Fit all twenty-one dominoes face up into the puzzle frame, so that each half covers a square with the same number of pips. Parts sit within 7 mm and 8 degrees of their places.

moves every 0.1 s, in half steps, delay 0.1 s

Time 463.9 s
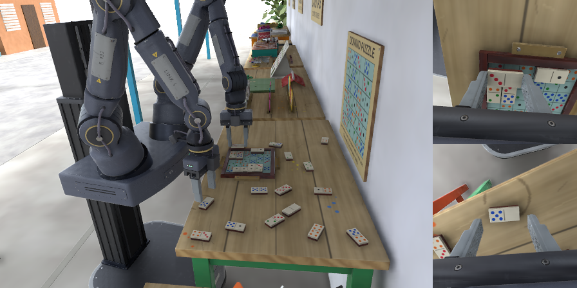C524 R484621435500600500548500588061e450492431 L511622511499600491599499484046e495495551

R499528502 L498514499
R499526502 L497516500
R499520502 L496514502
R497512500498500499460 L494510501500500500510
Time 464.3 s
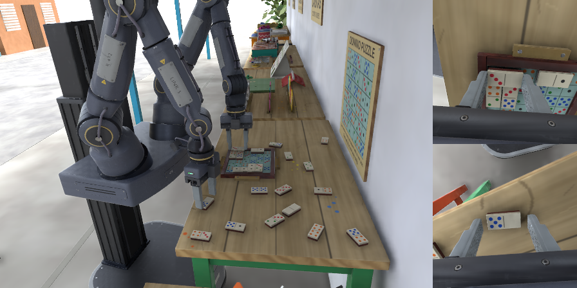C524 R484627435500600500548500588061e456495432 L511625511499600491599500484046e498496549

R497504500498500499460 L496504499500502500507
R497500500500500500460
L499498502500500500500
R500500500500500500460
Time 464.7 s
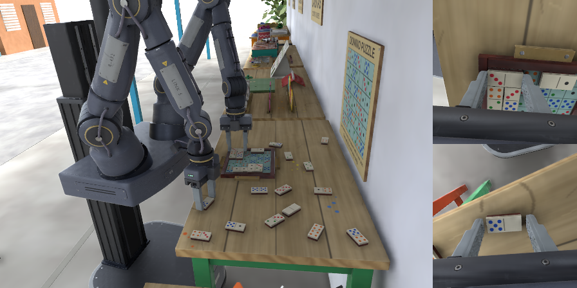C524 R484628435500600500548500588050e458496433 L510626511499600491599500483051e499497548

R500500500500500500490
R500498500500500500490 L500498500
R499486502500500500490 L500490500
R499474502 L500480500
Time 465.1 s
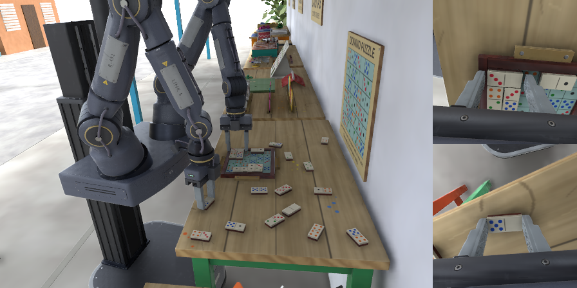C524 R484627435500600500547500588046e457495432 L511625511499600491599500483053e498497549

R502466504500492500500 L509470502500494500500
R508462506500482500500 L526466506500486500508
R516464515500464500500 L554474510498474499500
R524470522500446500500 L580486513497462500500
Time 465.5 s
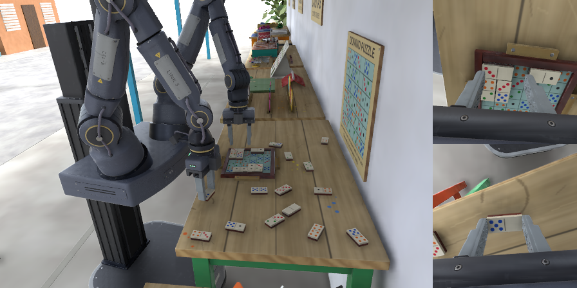C524 R486620437500600500534500594046e450492431 L517619512500600491600499494053e494495554

R533482526500432500500 L600496516497454500500
R536494532500422500500 L613498519497448500500
R538500533500420500500 L617500520498444499500
R536500532501420498500 L617500520498444499500
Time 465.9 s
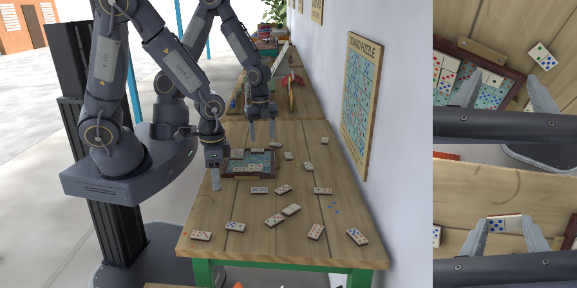C524 R493618442500600500487500599046e451493430 L537619515502599489597500526061e499498555

R536498532501420498500 L617498520497444497500
R538498533501420498500 L619498518498444496500
R538500533500422500500 L616500519498446496500
R536500532500420500500 L616498519498446496500
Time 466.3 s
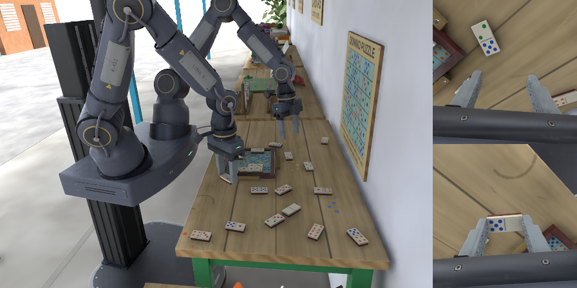C524 R501618449500600500434500575046e457496428 L563619520508599490578500563061e508504552

R536498532500420500500 L610498519500448497500
R535498530501420498500 L596498515500454497500
R536500532501418498500 L582502512498462496500
R538500533501420498500 L564504510498470496500
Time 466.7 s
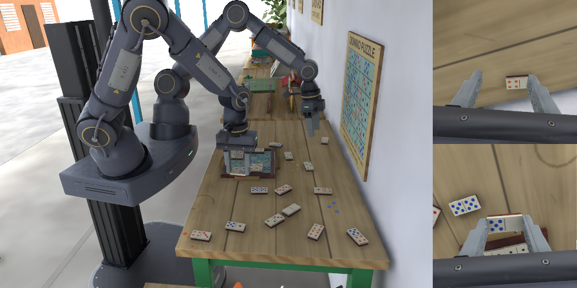C524 R510618457500600500401500516046e466503425 L588619524513599493547500588061e519515546

R538498533500420500500 L542506508500480497500
R536498532500420500500 L525506504501488498500
R536500532501418498500 L510504503500494500500
R536500532501420498500
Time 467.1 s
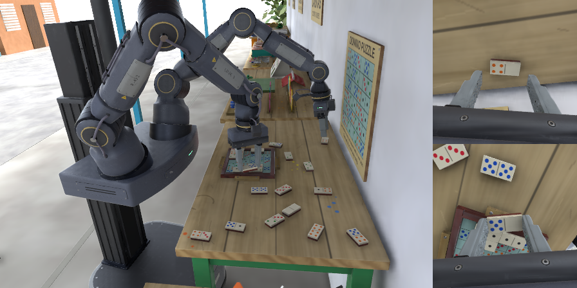C524 R518618463500600500406500465046e471508424 L594621525514599495537500593061e522519544

R536498532500418500500
R535500530500420500500
R533506529501426498500
R530512527501434498500
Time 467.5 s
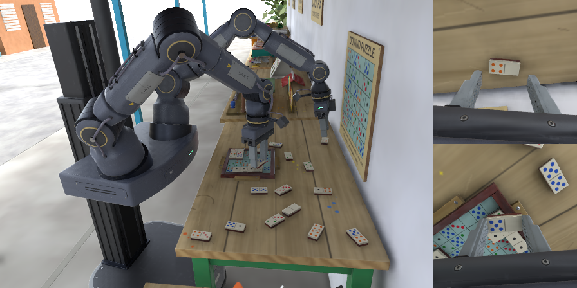C524 R527618471500600500448500414046e480517424 L594621525514599494537500593061e522519544

R524514522501444498500
R517514517500456500500
R511510512500470500500
R508506506500482497500
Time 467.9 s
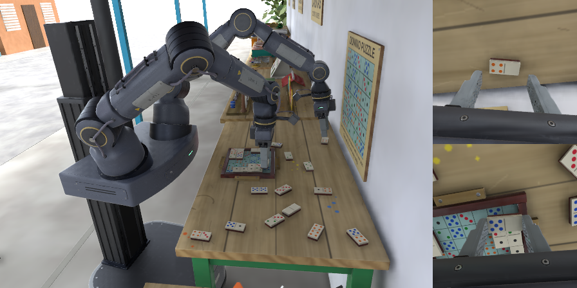C524 R531621474499600500478500402046e484522425 L594621525514599494537500593061e522519544

R503504503
R499500502500498500500
hold
hold
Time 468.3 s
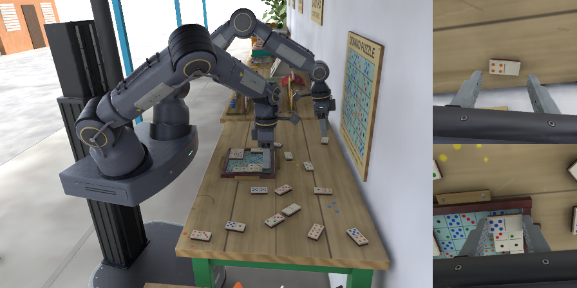C524 R532622475500600500484500401046e485524426 L594621525514599494537500593061e522519544

hold
hold
R497498497 L497496497
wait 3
R498502499
R498506499
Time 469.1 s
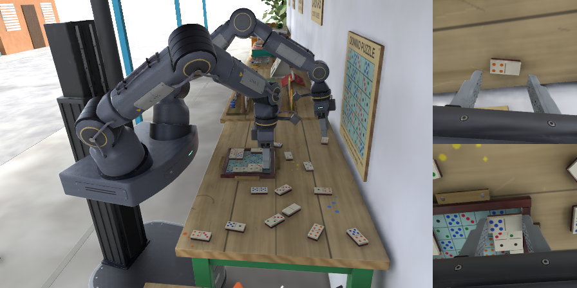C524 R532622475500600500484500401046e485524425 L594621525514599494537500593061e522519544

R498512499
R497516497
R498514496
R498510496500500500510
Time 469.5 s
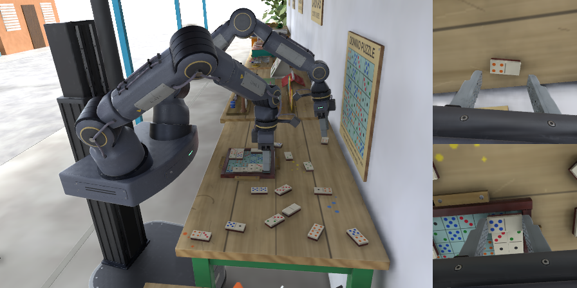C524 R532625475500600500484500401046e486525426 L594621525514599494537500593061e522519544

R498504499500500500507
R498500499
hold
R498498499
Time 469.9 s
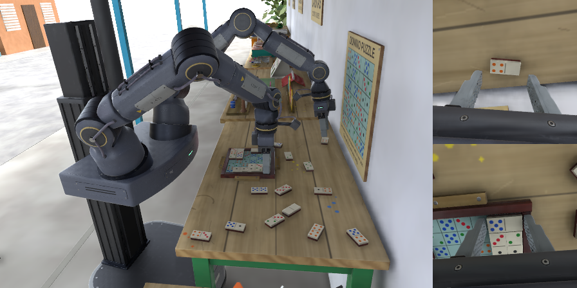C524 R532626474500600500484500401054e487526426 L594621525514599494537500593061e522519544

R497490500
R498478499
R499468492500506500500
R502464481500514500508
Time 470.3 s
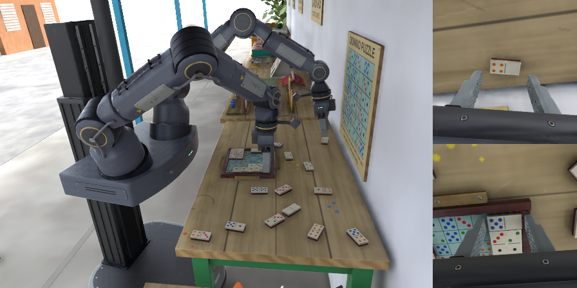C524 R532623474500600500483500401053e485524425 L594621525514599494537500593061e522519544

R507474462500528500500
R513488446500542500500
R517494431500554500500
R518498427500558500500
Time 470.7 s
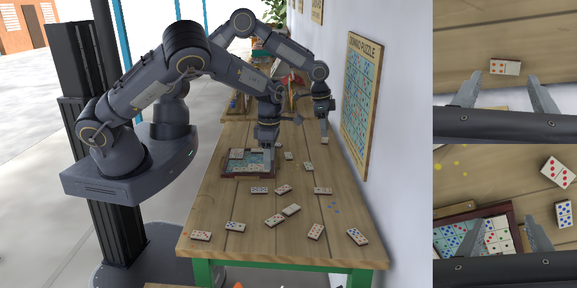C524 R534619465500600500459500409061e481521421 L594621525514599494537500593061e522519544

R516500429500556500500
R517500434500552500500
R511504448498542499500
R508508458498534499500
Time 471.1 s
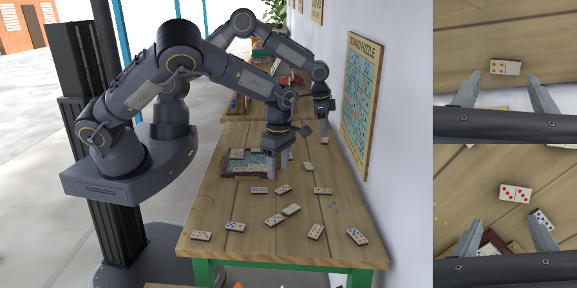C524 R538619450500600501427500432061e479520417 L594621525514599494537500593061e522519544

R505508471500522500500
R504506483500512500500
R501504493500506500500
hold
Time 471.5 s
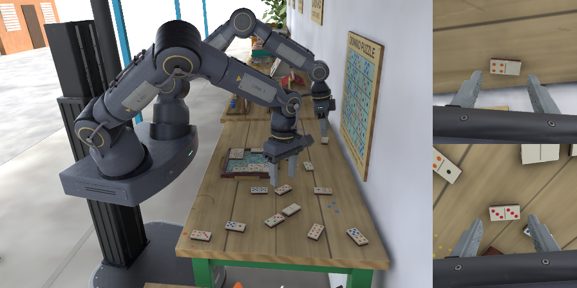C524 R540621445500600500417500444061e479521415 L594621525514599494537500593061e522519544

hold
hold
R498510499
R498522499
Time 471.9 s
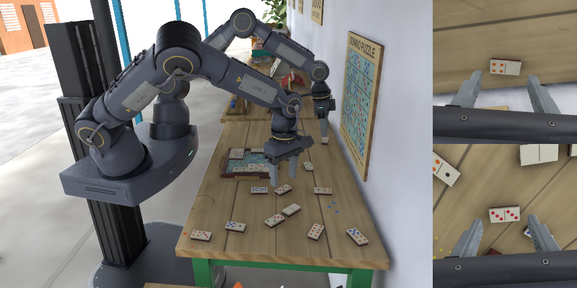C524 R540621445500600500417500444061e479521415 L594621525514599494537500593061e522519544

R498528499
R497526500
R497518500
R499510502498500499460
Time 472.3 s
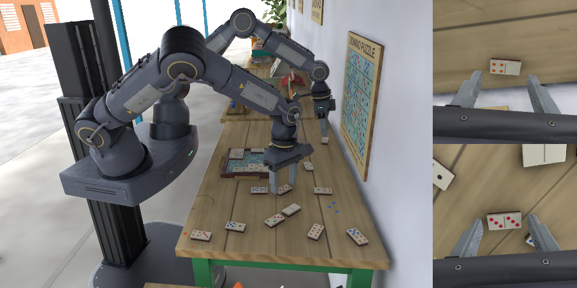C524 R540627445500600500417500444061e482524416 L594621525514599494537500593061e522519544

R498504499498500499460
R497500500500500500460
hold
hold
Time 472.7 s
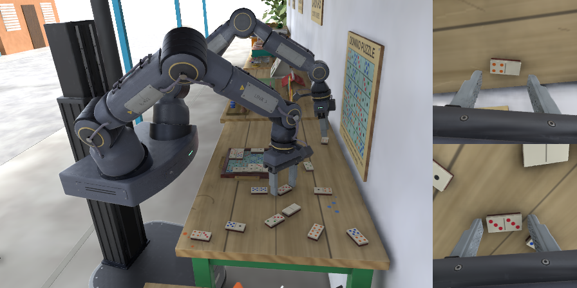C524 R540628445500600500417500444056e482525416 L594621525514599494537500593061e522519544

R498498499500500500460
R498496499500500500490
R500486500500500500490
R497474503500500500490
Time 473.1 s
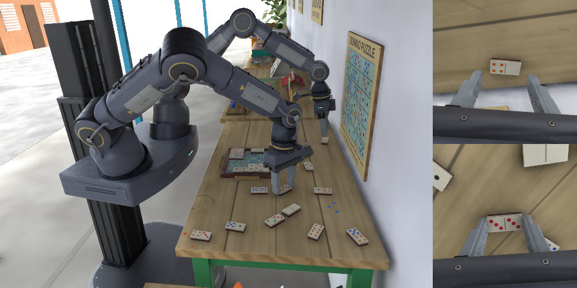C524 R540628445500600500417500444046e482525416 L594621525514599494537500593061e522519544

R490466510500506500500
R480462522500514500500
R465462544500526500500
R449468564500538500500
